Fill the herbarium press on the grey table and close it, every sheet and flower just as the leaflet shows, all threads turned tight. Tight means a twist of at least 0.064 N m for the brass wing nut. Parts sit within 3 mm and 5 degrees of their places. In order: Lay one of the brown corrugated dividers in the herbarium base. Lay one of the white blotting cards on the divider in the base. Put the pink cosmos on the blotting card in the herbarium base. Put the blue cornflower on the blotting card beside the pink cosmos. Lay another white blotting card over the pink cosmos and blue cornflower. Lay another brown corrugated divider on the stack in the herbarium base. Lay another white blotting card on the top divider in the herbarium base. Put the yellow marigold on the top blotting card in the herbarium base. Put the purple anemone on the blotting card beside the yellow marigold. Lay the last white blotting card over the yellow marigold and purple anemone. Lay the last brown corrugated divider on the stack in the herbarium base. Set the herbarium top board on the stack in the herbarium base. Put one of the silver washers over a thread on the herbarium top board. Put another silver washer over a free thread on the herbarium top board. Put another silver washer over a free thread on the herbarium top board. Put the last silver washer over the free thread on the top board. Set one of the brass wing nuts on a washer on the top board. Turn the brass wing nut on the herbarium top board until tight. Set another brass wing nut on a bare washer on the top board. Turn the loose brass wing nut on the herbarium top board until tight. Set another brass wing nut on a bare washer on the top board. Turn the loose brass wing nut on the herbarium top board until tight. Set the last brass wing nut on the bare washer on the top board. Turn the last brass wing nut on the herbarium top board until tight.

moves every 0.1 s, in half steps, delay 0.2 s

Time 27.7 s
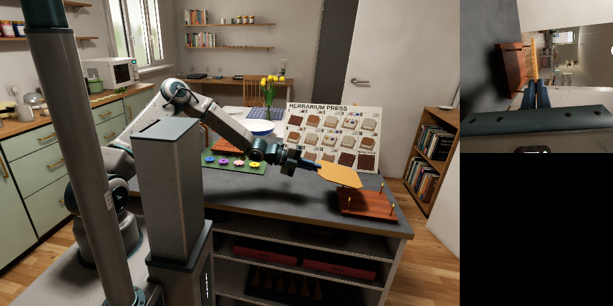C525 R588610450595520477519402495003e458550459

R580510467500502497500e568536473
R542504483
R515502496
R500498503500500500500
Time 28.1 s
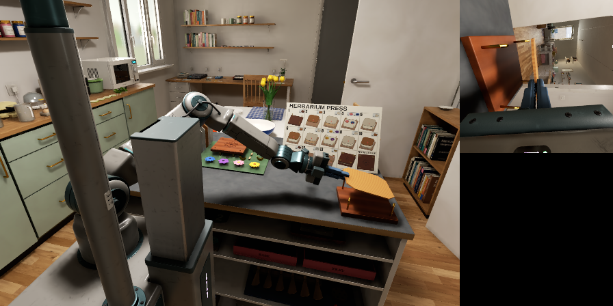C525 R605613443595519474518402495003e472558455

hold
hold
hold
hold
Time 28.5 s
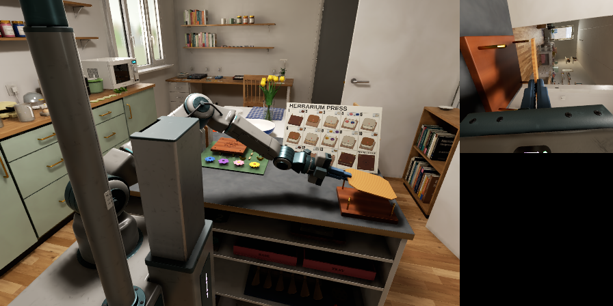C525 R605613443595519474518402495003e473558454

R502504503
R504512505499500498500
R504524505
R501532502
R500538500
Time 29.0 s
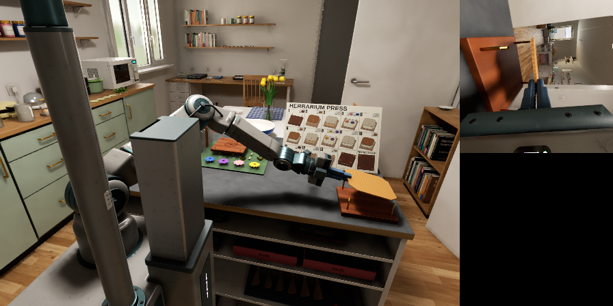C525 R605615444595518474518402496003e473560455

R500538500
R500540500
R500538500
R500532500
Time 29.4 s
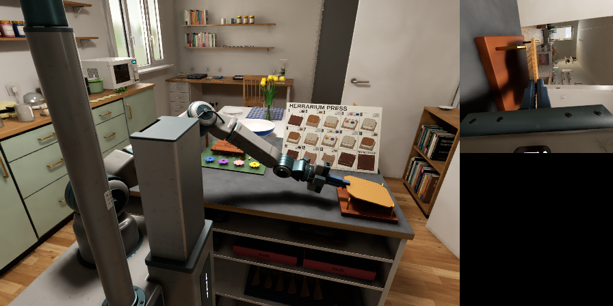C525 R605623444595518474518402495003e475566456

R500524500
R499514498
hold
hold
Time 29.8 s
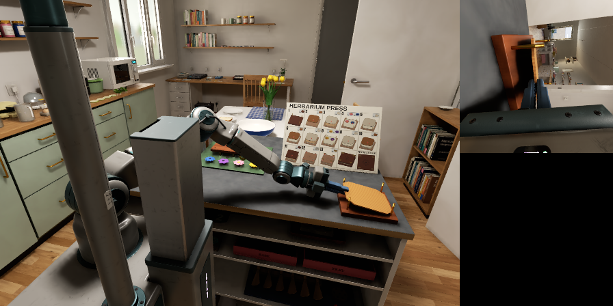C525 R605628444595518474518402496003e476570456

hold
R500500500500500500530
hold
hold
hold
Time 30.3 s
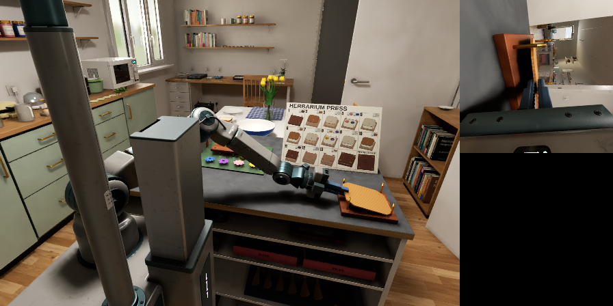C525 R605628444595518474518402496032e475570456

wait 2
R492500503
R484500505
R476500508
R472500509
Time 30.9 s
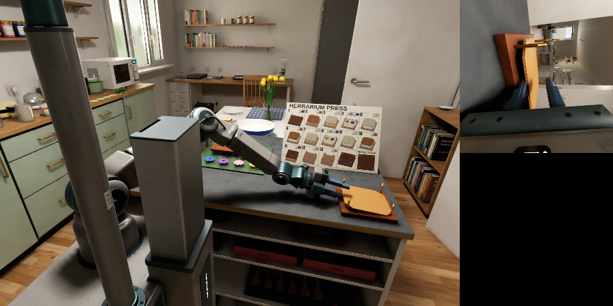C525 R604628444595518474518402496033e474570457

R470500507
R468496507
R466476508
R466456508
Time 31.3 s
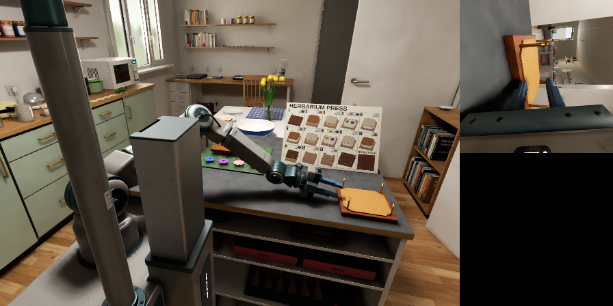C525 R598628446595518474518402496033e470567460

R476460505
hold
hold
hold
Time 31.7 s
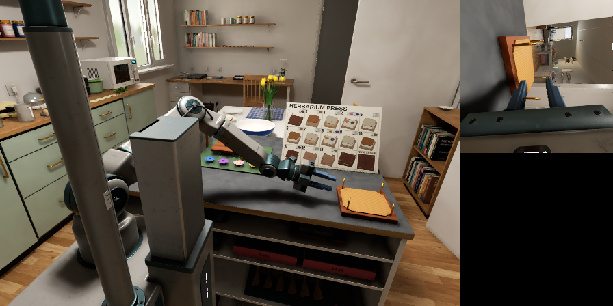C525 R593622447595518474518402495033e465561461

B501500500
B506500500
B517500501
B530500503
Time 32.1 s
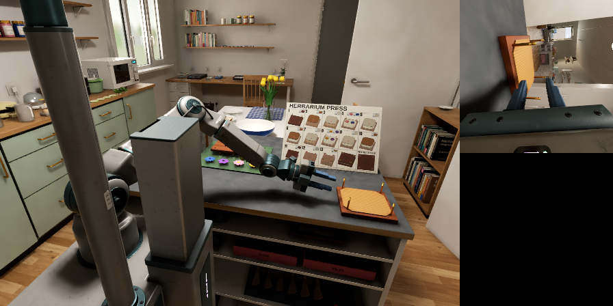C525 R593622447595518474518402495033e464561461

B542500504
B551500505
B559500506
B565501507
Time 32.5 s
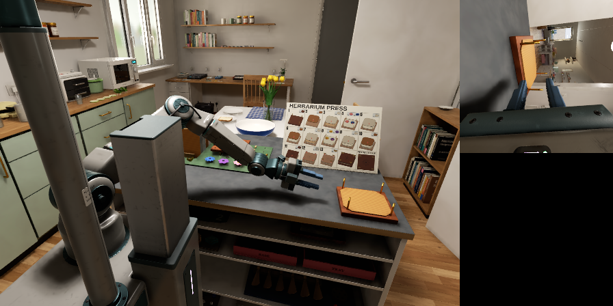C525 R577622452595518475518402496033e448562465

B568501507
B569501506
B567500503
B563500504
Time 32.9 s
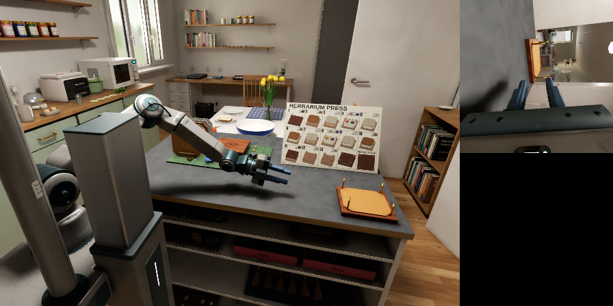C525 R548622461596518477518402496033e420562471

B556500504
B547500505
B537500504
B525500503
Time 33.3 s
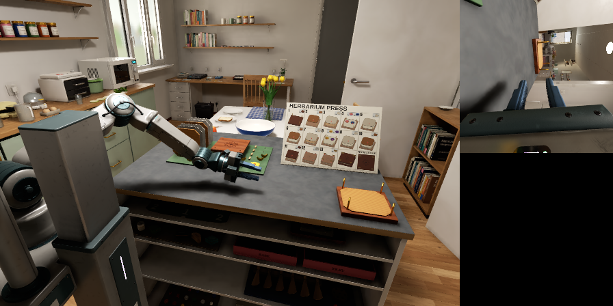C525 R524622467596518478518402496033e396562476

B513500501
B505500497
B505500489
B511500479
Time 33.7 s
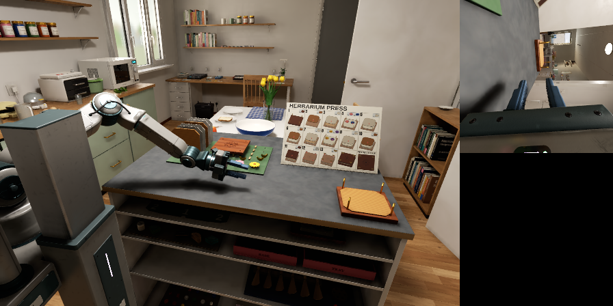C525 R517622469596518478518402496033e388561477

R499498498 B519500468
Re505492494 B525499458
B531499449
R500500497500502500500 B535498441
